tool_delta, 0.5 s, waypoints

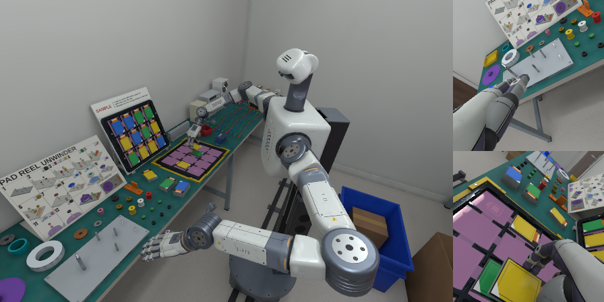R -164 791 1233, -3 100 0, -50 -1 -87, 55, tips 15 12 125, 24 81 125, 6 82 125, -10 41 60, -22 40 54. L -119 682 395, 0 100 0, 97 0 -24, 29, tips 56 -104 74, 27 -144 97, 4 -153 102, -18 -145 97, -40 -124 84. Base. Camera 854, 4 55 83, 100 -6 0

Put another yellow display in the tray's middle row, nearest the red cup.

R513439525500501495485t501506500i500496500m500498499r500500500l500500500 L500500500500500500499t500501500i500500500r500501501l500500500 B500500500
